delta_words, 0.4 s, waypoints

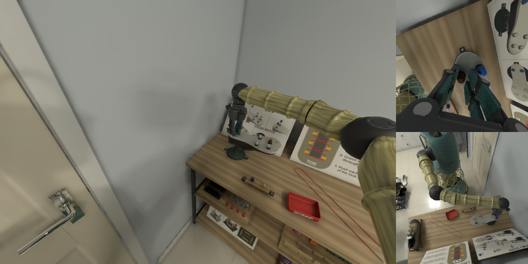R 210 496 739, 1 100 0, 96 -1 28, 23. Camera 672, 0 56 83, 100 0 0

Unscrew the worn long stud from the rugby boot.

R left 3 down 1 cw 8 close 1
